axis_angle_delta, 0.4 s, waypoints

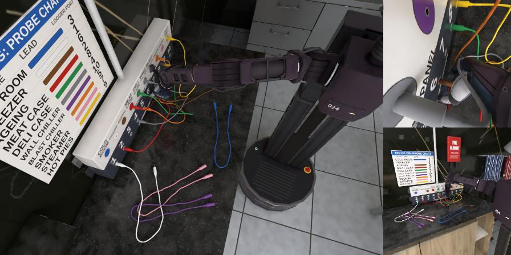R 275 -721 56, 60 -50 -63, -74 -4 -67, 14, tips 15 21 90, 14 59 91, 5 36 62, -9 33 55, -18 33 48. Base. Camera 758 -249 903, -43 -25 -87, -45 89 -3

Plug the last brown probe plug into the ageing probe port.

position: -2.3 5.8 2.2; rotation: 0.88 0.48 0.01 0.2; gripper: 0.2; thumb: 0.0 1.0 -0.3; index: 0.1 -1.0 -0.3; middle: 0.0 0.0 -0.2; ring: 0.0 0.1 0.0; little: 0.1 0.0 -0.1
base: 0.0 0.0 0.0
